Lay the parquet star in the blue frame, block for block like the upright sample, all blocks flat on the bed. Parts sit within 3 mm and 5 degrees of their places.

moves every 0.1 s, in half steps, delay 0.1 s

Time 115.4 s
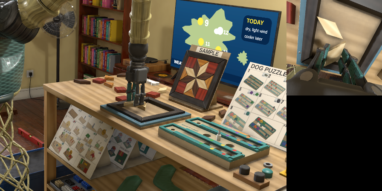C516 R496630675500600500564500423037e488471609

R498498502
hold
hold
R498506502
R498512502
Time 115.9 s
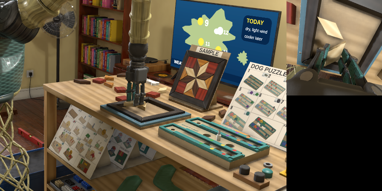C516 R496630675500600500564500423037e488471609

R500514502500498500500
R500514500
R498516500
R498516500
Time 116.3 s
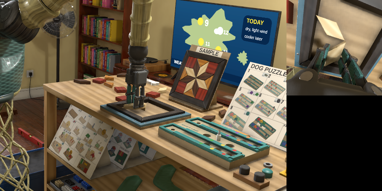C516 R496633675500600500564500423037e489473612

R500514502e508510504
R500510502
R500506500
hold
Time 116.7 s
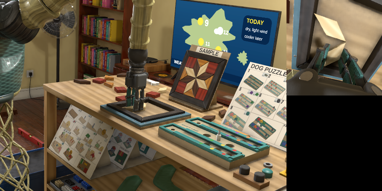C516 R496636676500600500564500423037e491475614

hold
R498498500
hold
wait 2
R498500500
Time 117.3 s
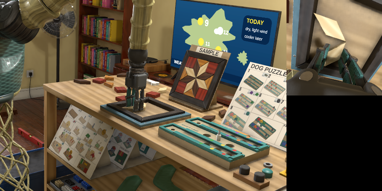C516 R496636675500600500564500423037e491475614

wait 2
R500498500
hold
R498498500500500500511
R498500500
hold
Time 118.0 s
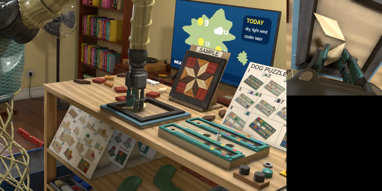C516 R496636675500600500564500423044e491475614

hold
R500492500
R500478502
R499462516500500500505
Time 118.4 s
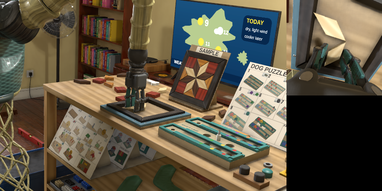C516 R496636675500600500564500424048e491474613

R504452542e488486494
R511460571500502500500e501496520
R518482595e514508557
R522498609e521518579
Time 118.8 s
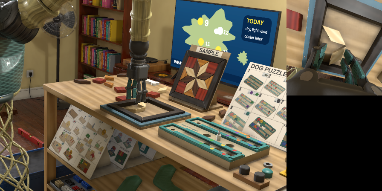C516 R497627683500600500564500423053e489472613

R524502613e521524581
R526498611e519526577
R530498609502502500500e515526577
R534498609e513530575
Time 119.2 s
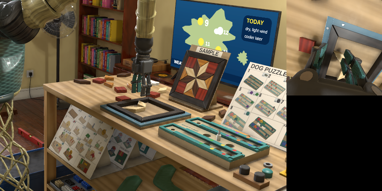C516 R502627704500600499564500423053e493476631

R536500610e513532573
R538500608e511534572
R542500604502502498500e509536570
R544498604e507540568
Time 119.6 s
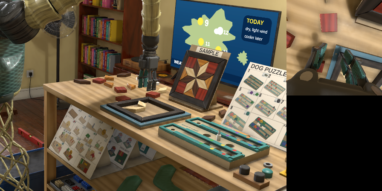C516 R510627731499600500563500422053e496483647

R548498604e507542568
R550500602e505546570
R552500600e501546570
R552502594500502498500e499552570
